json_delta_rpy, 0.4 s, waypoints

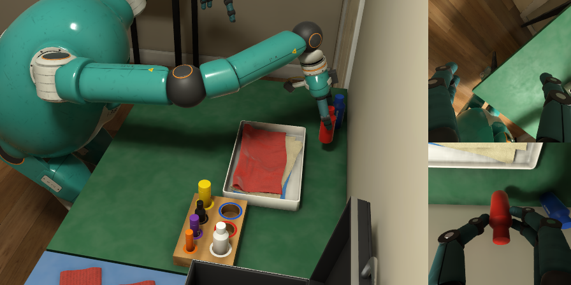R 744 -93 113, 33 2 -94, -9 100 -1, 29, tips 0 -23 145, 12 23 146, -12 22 147. L 382 306 203, 8 0 -100, 71 -71 6, 126, tips 0 75 145, 12 -74 146, -12 -74 146. Base. Camera 677 -1164 847, -16 77 -62, 98 21 0

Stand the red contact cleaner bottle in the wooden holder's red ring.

{"right": {"position": {"x": -43.1, "y": -78.7, "z": 27.9}, "rotation": {"roll": -0.2, "pitch": 0.4, "yaw": -11.4}, "grip": 0.11, "thumb": {"thumb_x": 0.0, "thumb_y": 8.7, "thumb_z": -2.6}, "index": {"index_x": 0.0, "index_y": -5.5, "index_z": -1.6}, "middle": {"middle_x": 0.0, "middle_y": -7.6, "middle_z": -1.8}}, "left": {"position": {"x": -0.1, "y": 0.0, "z": 0.1}, "thumb": {"thumb_x": 0.0, "thumb_y": 0.5, "thumb_z": 0.7}, "index": {"index_x": 0.0, "index_y": -0.3, "index_z": -0.1}, "middle": {"middle_x": 0.0, "middle_y": -0.4, "middle_z": 0.0}}}
